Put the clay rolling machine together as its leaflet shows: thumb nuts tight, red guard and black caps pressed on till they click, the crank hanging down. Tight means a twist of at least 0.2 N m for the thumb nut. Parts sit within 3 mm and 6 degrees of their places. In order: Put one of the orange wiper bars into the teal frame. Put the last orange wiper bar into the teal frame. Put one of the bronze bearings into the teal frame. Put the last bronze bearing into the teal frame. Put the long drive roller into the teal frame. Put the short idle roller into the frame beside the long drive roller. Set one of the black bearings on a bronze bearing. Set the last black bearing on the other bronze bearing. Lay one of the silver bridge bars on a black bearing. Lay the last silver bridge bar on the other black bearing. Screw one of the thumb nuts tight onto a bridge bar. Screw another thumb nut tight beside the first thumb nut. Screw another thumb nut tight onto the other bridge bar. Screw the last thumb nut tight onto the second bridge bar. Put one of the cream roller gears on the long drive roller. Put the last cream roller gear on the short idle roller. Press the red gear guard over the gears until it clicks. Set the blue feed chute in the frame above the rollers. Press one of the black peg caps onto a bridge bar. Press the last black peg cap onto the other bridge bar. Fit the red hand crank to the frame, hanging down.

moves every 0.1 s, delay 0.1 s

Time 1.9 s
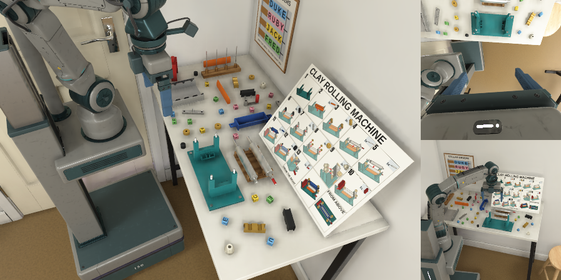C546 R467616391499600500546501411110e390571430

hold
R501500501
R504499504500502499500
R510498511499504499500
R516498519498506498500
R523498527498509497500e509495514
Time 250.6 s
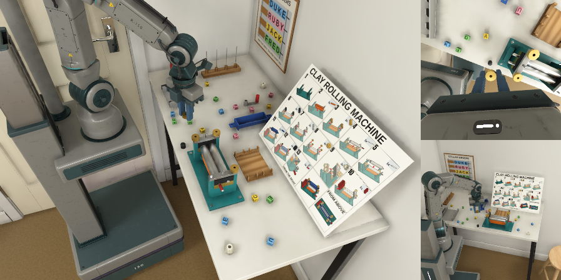C546 R478668433498600501573503432024e405566454

R522500443499499499500
R522500440e566520511
R523501440499499500500e561522494
R522501440e553523481
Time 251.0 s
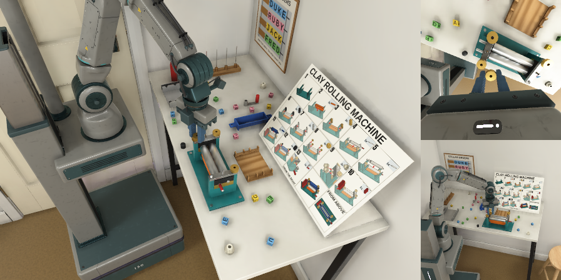C546 R488667408498600501574502433024e432571467

R520501442499498499500e545523474
R519501448e537523472
R514505464
R507511482
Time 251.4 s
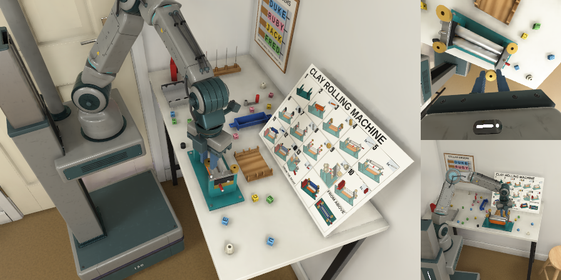C546 R496668385498600501575502434024e452581458

R503509495
R501504499500500500500
hold
hold
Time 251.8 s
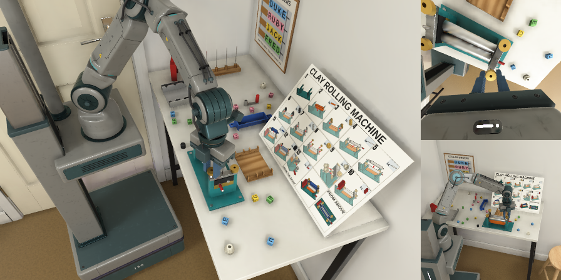C546 R498671382499600501575502434024e456585454

hold
R500501501
R500504501
R500505500
R500505500
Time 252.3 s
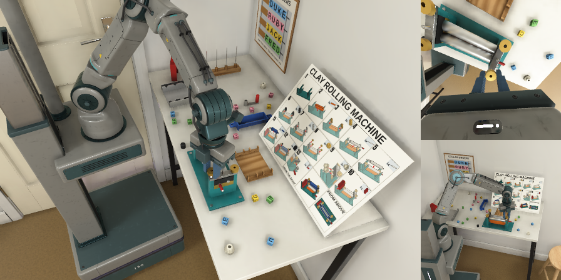C546 R498672383499600501575502434024e456585454

R499505500
R499505500
R500503500
hold
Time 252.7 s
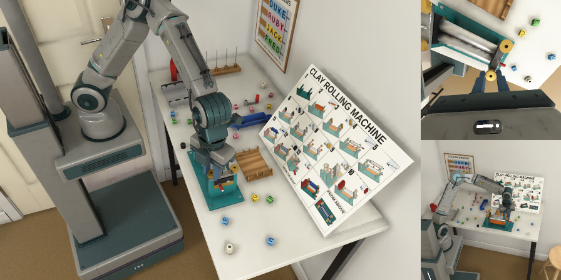C546 R498674383499600501575501434024e457585454

R500500500
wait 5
R500500500500516500500
R500500500500533500500
R500500500500544500500e513509511
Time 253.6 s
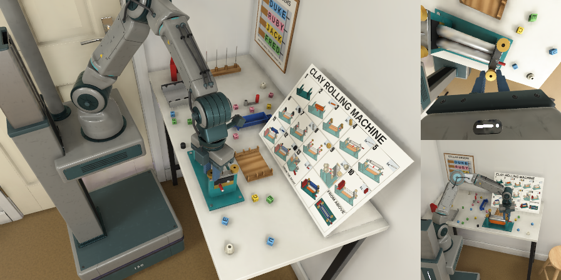C546 R498674383499600501564501423024e457586454

R500500500500551500500
R500501500500554501500
R500501500500555501500e516515512
R500501500500555501500
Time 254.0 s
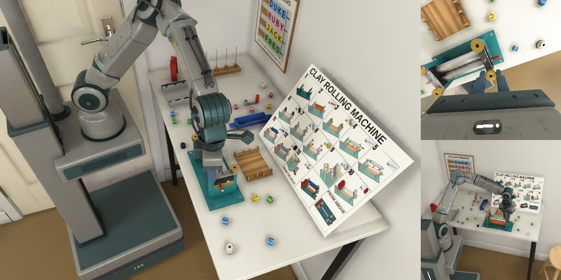C546 R498674383499600501494501400024e463590459

R500501500500554500500e517518512
R500501500500554500500
R500501500500555501500e516519510
R500501500500555500500
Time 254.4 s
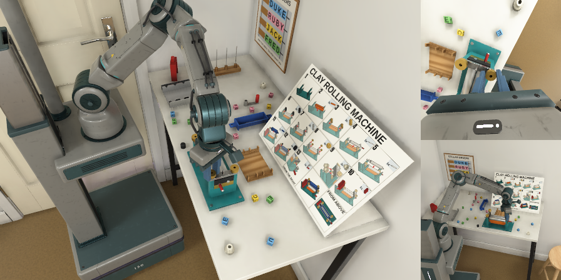C546 R498674383500600501423501436024e470597463

R500501500500555500500e516520509
R500501500500554501500
R500501501500554501500e514521507
R500501501500555500500
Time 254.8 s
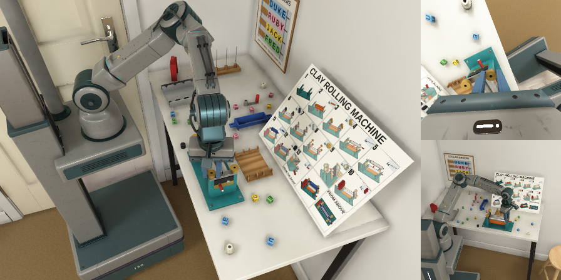C546 R498674383500600501401500512024e476605467

R500501500500555500500e513521505
R500501500500554500500
R500501500500554501500e512522503
R500501500500555501500
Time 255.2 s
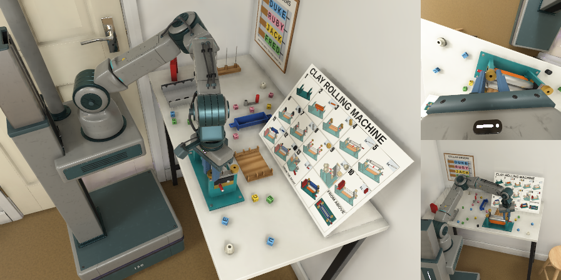C546 R498674383501600500441500581024e481613469

R500501500500555500500e510520502
R500501500500555500500
R500501500500553500500e508519500
R500501500500546500500
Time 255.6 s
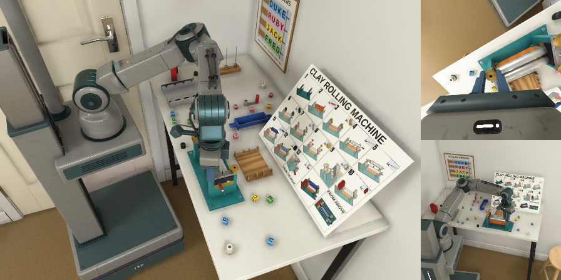C546 R498674383500600500518500598024e485622470

R500501500500533500514
R500501500500504500509e501502500
R500500500500475500500e498495500
R500500500500457500500
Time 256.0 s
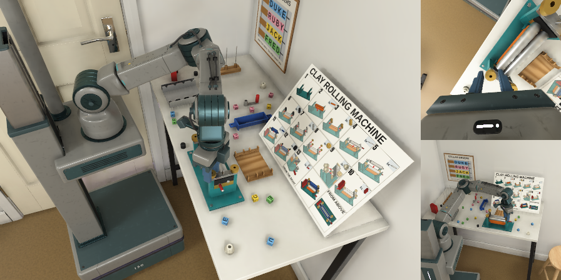C546 R498674383500600500544500590033e487626470

R500499500500449500500e493483500
R500500500500445500500
R500500500500445500500e491482499
R499499500500445500500
